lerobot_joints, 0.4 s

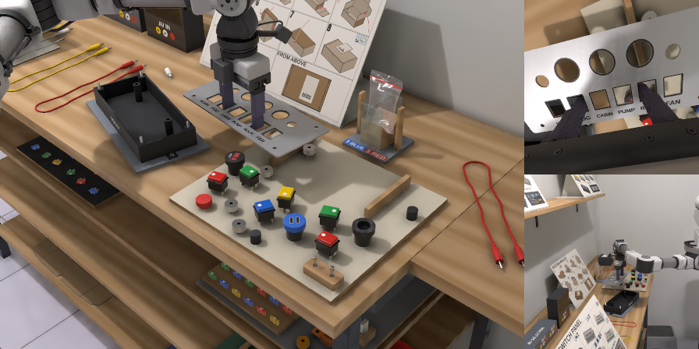R joints -43 94 84 108 84 95 124, 707 -95 100, 0 0 -100, -17 -99 0, 76. Torso joints 632. Base. Camera -36 -823 736, 59 54 -60, 66 -75 -4
{"j1.pos": -42.6, "j2.pos": 93.9, "j3.pos": 83.8, "j4.pos": 108.0, "j5.pos": 84.4, "j6.pos": 94.9, "j7.pos": 123.9, "grip.pos": 69, "t1.pos": 632.5, "forward.pos": 0.0, "left.pos": 0.0, "turn_left.pos": 0.0}

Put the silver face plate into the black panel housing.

{"j1.pos": -59.5, "j2.pos": 93.0, "j3.pos": 82.7, "j4.pos": 113.8, "j5.pos": 84.4, "j6.pos": 96.2, "j7.pos": 139.9, "grip.pos": 61, "t1.pos": 632.6, "forward.pos": 0.0, "left.pos": 0.0, "turn_left.pos": 0.0}
